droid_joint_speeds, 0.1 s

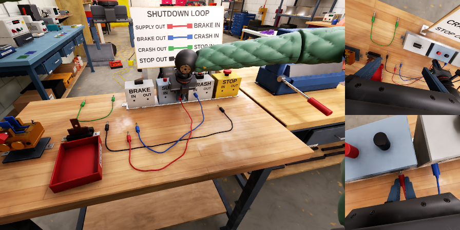R joints 116 53 -117 116 -100 69 -111, 773 -270 58, 37 -4 -93, -9 -100 0, 13. L joints 115 20 -94 82 -68 98 -118, 818 -26 300, 0 0 -100, 0 -100 0, 110. Torso joints 586. Camera 147 -30 441, 77 -25 -59, -31 -95 0

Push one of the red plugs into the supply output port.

[-0.05, -0.04, 0.02, -0.11, -0.03, -0.04, -0.03, 1.00, 0.00, 0.00, 0.00, 0.00, 0.00, 0.00, 0.00, 0.00, 0.000]
